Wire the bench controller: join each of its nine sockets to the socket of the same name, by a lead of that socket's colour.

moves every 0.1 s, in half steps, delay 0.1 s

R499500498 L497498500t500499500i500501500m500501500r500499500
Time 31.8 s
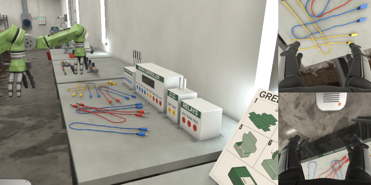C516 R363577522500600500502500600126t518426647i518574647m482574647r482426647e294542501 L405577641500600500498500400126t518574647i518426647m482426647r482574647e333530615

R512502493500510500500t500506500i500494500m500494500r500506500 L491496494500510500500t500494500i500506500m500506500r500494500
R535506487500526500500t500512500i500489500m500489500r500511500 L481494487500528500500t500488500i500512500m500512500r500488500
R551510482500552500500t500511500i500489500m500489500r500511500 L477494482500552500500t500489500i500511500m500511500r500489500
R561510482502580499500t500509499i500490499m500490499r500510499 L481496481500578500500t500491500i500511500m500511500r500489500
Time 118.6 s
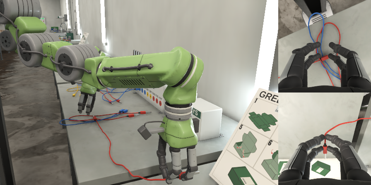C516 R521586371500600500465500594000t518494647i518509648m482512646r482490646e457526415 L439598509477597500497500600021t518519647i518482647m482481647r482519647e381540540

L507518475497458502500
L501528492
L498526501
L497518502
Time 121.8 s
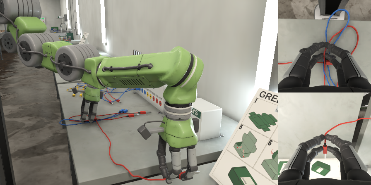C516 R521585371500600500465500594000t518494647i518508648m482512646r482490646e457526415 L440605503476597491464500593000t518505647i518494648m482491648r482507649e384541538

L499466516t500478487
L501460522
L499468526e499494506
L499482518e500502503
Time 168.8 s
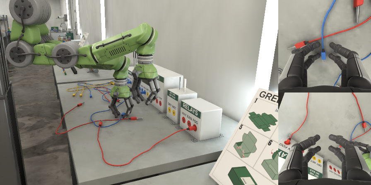C516 R506575478500600500411500546022t518481647i518519646m482519647r482481646e431530482 L479608521500600500403500524023t518520646i518481647m482480647r482520647e409537555

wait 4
L497498502
hold
hold
L498498501
hold
hold
L501498494
L502498489
L501498492
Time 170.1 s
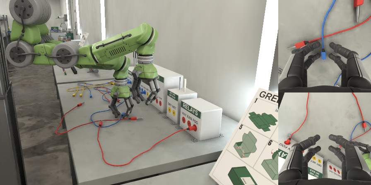C516 R506575478500600500411500546022t518481647i518519646m482519647r482481646e431530482 L479608521500600500403500524023t518520646i518481647m482480647r482520647e409537554

hold
hold
hold
Lt500497500i500504500m500504500r500496500
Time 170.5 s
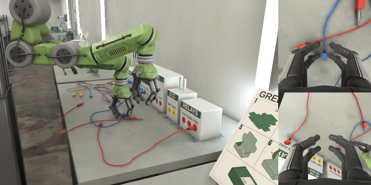C516 R506575478500600500411500546022t518481647i518519646m482519647r482481646e431530482 L479608520500600500403500524023t518520646i518481647m482480647r482520647e410537554

L498498504t500496500i500505500m500505500r500495500
Lt500496500i500505500m500505500r500495500
Lt500496500i500505500m500505500r500495500
Lt500496500m500504500r500496500
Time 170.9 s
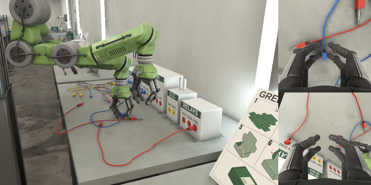C516 R506575478500600500411500546022t518481647i518519646m482519647r482481646e431530482 L479608520500600500403500524015t518516646i518485647m482484647r482516647e410537554

Lt500497499i500505498m500505498r500495498
Lt500492496i500513494m500513494r500486494
Lt500485493i500523488m500524488r500476488
Lt500483492i500525487m500528485r500471485
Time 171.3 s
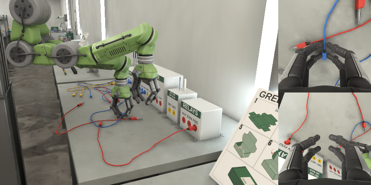C516 R506575478500600500411500546022t518481647i518519646m482519647r482481646e431530482 L479608520500600500403500524003t518510645i518492645m482488646r482513646e410537554

Li500524487r500471485
hold
hold
L498496501i500523487m500526486r500472485
L498494501t500486493m500526487r500473486
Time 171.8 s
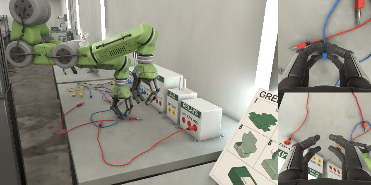C516 R506575478500600500411500546022t518481647i518519646m482519647r482481646e431530482 L479608520500600500403500524000t518509645i518493645m482489645r482512646e410537554

L497490500i500522488
L496488501m500525487r500474486
L497490502
Lt500487494i500521489m500525488r500474487
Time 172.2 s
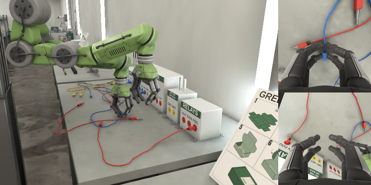C516 R506575478500600500411500546022t518481647i518519646m482519647r482481646e431530482 L479606520500600500403500525000t518509645i518493645m482489646r482512646e410536554

Lm500524488r500475487
hold
Li500520490r500476488
Lt500486493i500522488m500525487r500474486
L497496500t500484492i500524487m500527486r500472485
Li500524486m500528485r500471485
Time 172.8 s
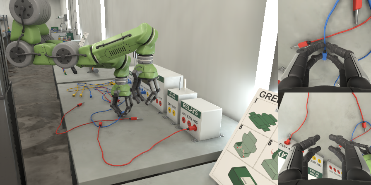C516 R506575478500600500411500546022t518481647i518519646m482519647r482481646e431530482 L479606520500600500403500524000t518509645i518493645m482489646r482512646e410536554

L497494502
L496488505r500471484
L492464513
L484442532500504500500
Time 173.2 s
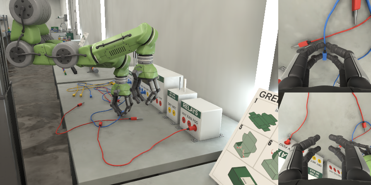C516 R506575478500600500411500546022t518481647i518519646m482519647r482481646e431530482 L479605520500600500403500524000t518509645i518493645m482489646r482512646e410536554

L469440567500512500500
L455456597500520500500
L444478617501526502500e437520556
L443496623501528502500e436524554
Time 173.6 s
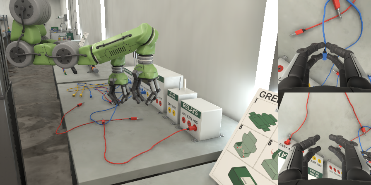C516 R506575478500600500411500546022t518481647i518519646m482519647r482481646e431530482 L474594533501600500405501532000t518509645i518493645m482489646r482512646e401535562

L445504624501528502500e437522549
L446504626501526502500e439518542
Re503500500 L446504626501526502500e441520535
L446502626501528502500
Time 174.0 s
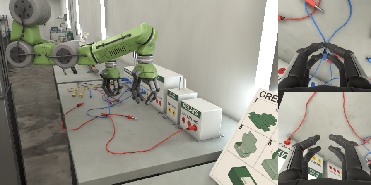C516 R506575479500600500411500546022t518481647i518519646m482519647r482481646e431530482 L463594559501600499413501550000t518509645i518493645m482489646r482512646e387540572

L446500626504528502500
L447500628503528500500
L453500629503528500500
L462500631501528502500
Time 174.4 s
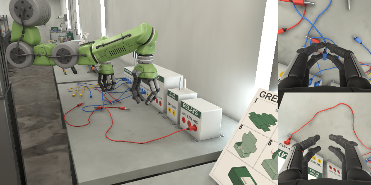C516 R506575479500600500411500546022t518481647i518519646m482519647r482481646e431530482 L452594585501600499425501566000t518509645i518493645m482489646r482512646e376543578

L481500633501528502500
L499500634503528500500
L515498633503526500500
L527498632503526500500
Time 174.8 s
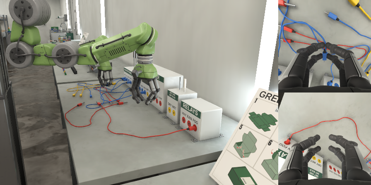C516 R506575479500600500411500546022t518481647i518519646m482519647r482481646e431530482 L448594613500600499440501580000t518509645i518493645m482489646r482512646e379545583

L535498630503528500500
L540500627504528499500
L550508610503524498500
L555516586502518499500
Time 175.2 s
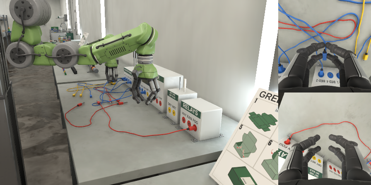C516 R506575479500600500411500546022t518481647i518519646m482519647r482481646e431530482 L456594640499600499456501590000t518509645i518493645m482489646r482512646e393543597

L552516554
L541514529503504498500
L523508511
L507502502
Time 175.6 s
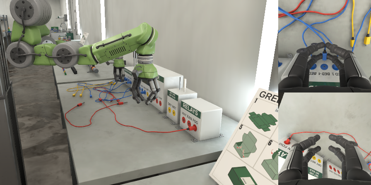C516 R506575479500600500411500546022t518481647i518519646m482519647r482481646e431530482 L466598653499600499464501593000t518509645i518493645m482489646r482512646e405540607

hold
hold
hold
hold
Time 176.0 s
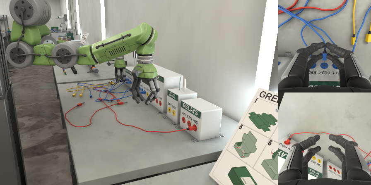C516 R506575479500600500411500546022t518481647i518519646m482519647r482481646e431530482 L467598653500600500464500593000t518509645i518493645m482489646r482512646e405540607

hold
L499498498
hold
hold
L499498498
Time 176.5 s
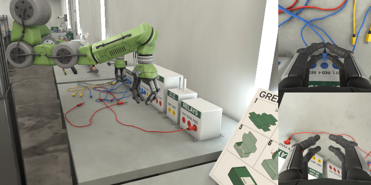C516 R506575479500600500411500546022t518481647i518519646m482519647r482481646e431530482 L468598653500600500464500593000t518509645i518493645m482489646r482512646e405540607

L507498502502500496500
L514500505503500490500
L514500505
L507500502
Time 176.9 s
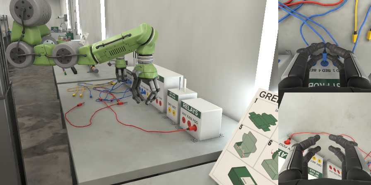C516 R506575479500600500411500546022t518481647i518519646m482519647r482481646e431530482 L470598654504600501464500593000t518509645i518493645m482489646r482512646e405541607

L510498503502500499500
L510500503
hold
hold
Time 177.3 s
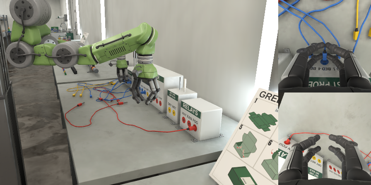C516 R506575479500600500411500546022t518481647i518519646m482519647r482481646e431530482 L472599655504600502464500593000t518509645i518493645m482489646r482512646e407540608

hold
L503498500t500475484i500536474m500539473r500459472
L506498501500500497500t500469478i500543464m500546462r500452461
L508498501t500468477i500543463m500547461r500451460
L510498503500500497500i500543463
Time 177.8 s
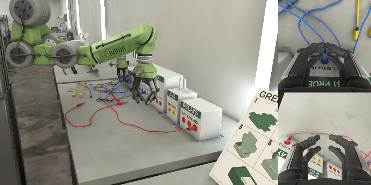C516 R506575479500600500411500546022t518481647i518519646m482519647r482481646e431530482 L472599655505600502464500593000t518508644i518494644m482490645r482512646e407540608

L514498505
L519498506
L519496506
hold
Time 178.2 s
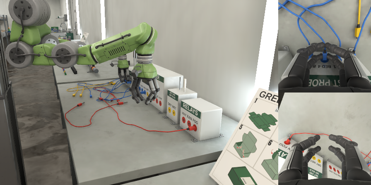C516 R505575479500600500411500546022t518481647i518519646m482519647r482481646e431530482 L474599656505600502464500593000t518507644i518494644m482490645r482512646e409539609

L503496500
L496496498
L496496498
hold
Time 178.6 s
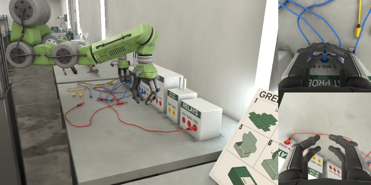C516 R506575479500600500411500546022t518481647i518519646m482519647r482481646e431530482 L474599656506600502464500593000t518507644i518494644m482490645r482512646e408540609

hold
R485502523500496500500t500497500i500503500m500503500r500498500 Lt501470479i500543464m500546463r500452461
R473506554500492500500t500493500i500507500m500507500r500493500 L502496499t501478486i500533476m500537475r500461473
R464510583500482500500 Lt500496497i500509494m500513493r500485492
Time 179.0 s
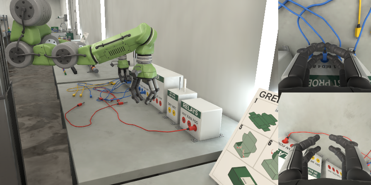C516 R504575482500600500410500544025t518479647i518521646m482520647r482480646e430530483 L474599656506600502464500593000t518508644i518494644m482490645r482512646e408540609

R456512599500474500500 Lt500509502i500490502m500493501r500505500
R454514607500470500500 L499494498t500511502i500486502m500491501r500507500
R454514607501470502500 L496488498t500512503i500485503m500490502r500507501
R453514609503470500500 L480476493t500505501i500493502m500494501
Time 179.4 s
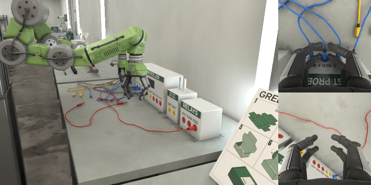C516 R496578504500600499404500527036t518474647i518526646m482526647r482474646e423533488 L474598656506600502464500593017t518517646i518484646m482484646r482517646e408540609

R453514609503470500500e488506511 L462462485500504500500i500499500m500498500r500501500e475510486
R450514608503468500500 L439448485500516500500t500499500i500501500m500501500
R446512606503468500500 L421442486500530503500t500499500
R441514602502470499500 L409442490499552506500
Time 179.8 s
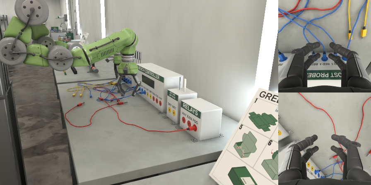C516 R486581527500600500400500504036t518474647i518526646m482526647r482474646e418535493 L465589653506600502471500596023t518520647i518480647m482480647r482519646e403541606

R436516599500470500500 L405446495499572508500
R432516597501470502500 L413454496499576508500
R428516595503470500500 L424462498499566508500e466478488
R426514591503468500500 L440470496500546507500
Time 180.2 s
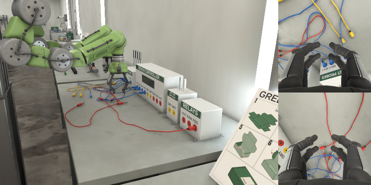C516 R472585548500600499402500482036t518474647i518526646m482526647r482474646e416537498 L447579652503600500519499598023t518519647i518481647m482481647r482519646e392540602

R426514591503468500500 L454476494501526504500
R426516591501470502500 L474488494500512503500
R427516593503470500500
R432516589503472500500
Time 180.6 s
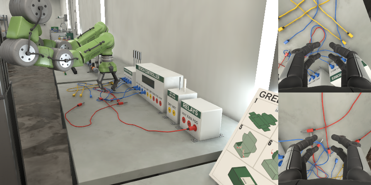C516 R456588568500600499408500460036t518474647i518526646m482526647r482474646e414538504 L439575652501600500536500593023t518519647i518481647m482481647r482519646e387537600

R441514582503476500500
R455510565503482500500
R469508545501490502500
R485502523501496502500
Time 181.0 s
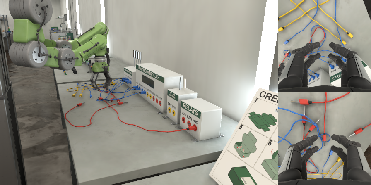C516 R445591584501600499416500446036t518474647i518526646m482526647r482474646e413539514 L439575652500600500536500593023t518519647i518481647m482481647r482519646e388537600

R495500506
hold
hold
hold
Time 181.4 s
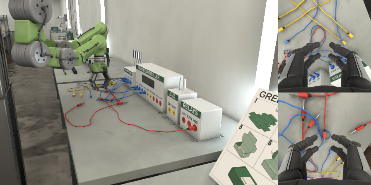C516 R444592586500600500417500445036t518474647i518526646m482526647r482474646e414539516 L439575652500600500536500593023t518519647i518481647m482481647r482519646e387537600

R499498498
Re502534503 Le496488498
Re502534503
Re502526503
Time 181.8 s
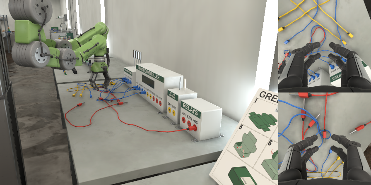C516 R444592587500600500416500445036t518474647i518526646m482526647r482474646e414540516 L439575652500600500536500593023t518519647i518481647m482481647r482519646e387536600

hold
R503510490t500506500i500495500m500494500r500505500
R510532480500502500500
R514548472t500506500i500495500m500494500r500505500
